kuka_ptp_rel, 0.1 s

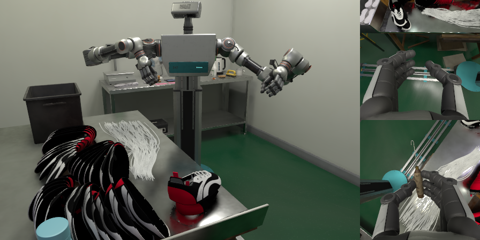R joints 66 71 -56 130 -85 73 -97, 406 -207 341, 22 47 -86, 90 -43 0, 10, tips 0 -16 145, 23 10 147, 0 12 146, -23 13 146. L joints 31 48 -2 86 -92 89 -150, 600 375 319, 39 -64 -66, -90 -43 -12, 22, tips 0 21 145, 23 -19 146, 0 -19 147, -23 -19 146. Torso joints 731. Base. Camera 1923 -60 611, -95 0 -32, 0 100 -1

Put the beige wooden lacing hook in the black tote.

R: PTP_REL {A1 -0.01, A2 0.22, A3 0.08, A4 0.24, A5 0.07, A6 -0.09, A7 0.04}
R: GRIP(0.0)
L: PTP_REL {A1 -0.17, A2 0.10, A3 0.15, A4 0.34, A5 0.07, A6 -0.01, A7 0.16}
L: GRIP(21.4)
SET_base({forward 0.4, left 0.2, turn_left -0.02})
